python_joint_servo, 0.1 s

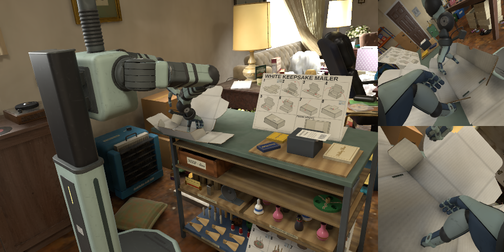R joints 80 14 66 87 38 41 -28, 527 3 735, 2 14 -99, 100 6 3, 72, tips 12 -4 105, 18 82 105, 3 80 105, -11 82 102. L joints 93 22 59 46 47 -57 -128, 566 165 841, -18 -1 -98, -11 99 1, 47, tips 13 -10 104, 18 -69 105, 3 -69 105, -11 -70 102. Torso joints 700. Base. Camera -503 -949 1283, 68 65 -35, 66 -74 -9
right.servo_j([1.404, 0.238, 1.148, 1.517, 0.670, 0.711, -0.490])
right.gripper.move(0.072)
right.move_thumb(0.012, -0.004, 0.105)
right.move_index(0.018, 0.082, 0.105)
right.move_middle(0.003, 0.080, 0.105)
right.move_ring(-0.011, 0.082, 0.102)
left.servo_j([1.629, 0.384, 1.029, 0.806, 0.826, -0.987, -2.232])
left.gripper.move(0.047)
left.move_thumb(0.013, -0.010, 0.104)
left.move_index(0.018, -0.069, 0.105)
left.move_middle(0.003, -0.069, 0.105)
left.move_ring(-0.011, -0.070, 0.102)
torso.move(0.700)
base.move(0.000, 0.000, 0.000)

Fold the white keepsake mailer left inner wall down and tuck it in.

right.servo_j([1.381, 0.231, 1.133, 1.477, 0.641, 0.667, -0.516])
right.move_thumb(0.012, 0.001, 0.105)
right.move_index(0.018, 0.081, 0.105)
right.move_middle(0.003, 0.089, 0.107)
left.servo_j([1.534, 0.259, 0.934, 0.576, 0.768, -1.127, -2.226])
left.gripper.move(0.037)
left.move_thumb(0.013, -0.014, 0.104)
left.move_index(0.018, -0.064, 0.105)
left.move_middle(0.003, -0.064, 0.105)
left.move_ring(-0.011, -0.065, 0.102)
torso.move(0.699)
